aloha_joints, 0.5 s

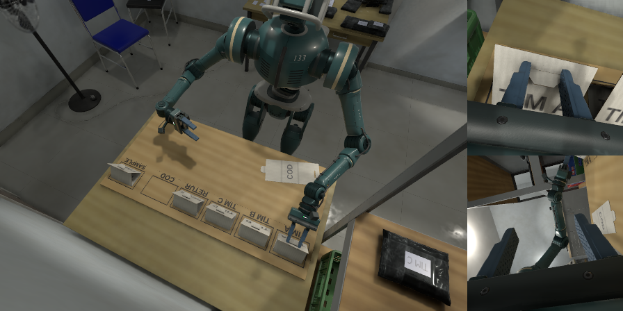R joints 2 47 -2 93 136 -71 3, 437 -252 218, 27 96 0, 0 0 -100, 70. L joints 30 35 -37 81 10 -37 41, 655 292 90, 86 0 -50, 0 -100 1, 35. Torso joints 453. Base. Camera 929 168 1050, -47 -22 -85, -42 91 0
[0.523, 0.616, -0.640, 1.419, 0.179, -0.647, 0.722, 0.32, 0.042, 0.817, -0.034, 1.616, 2.376, -1.236, 0.050, 0.64, 0.453, 0.000, 0.000, 0.000]

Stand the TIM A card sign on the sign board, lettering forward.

[0.517, 0.608, -0.632, 1.415, 0.163, -0.645, 0.733, 0.46, 0.042, 0.817, -0.034, 1.616, 2.377, -1.236, 0.050, 0.64, 0.452, 0.000, 0.000, 0.000]
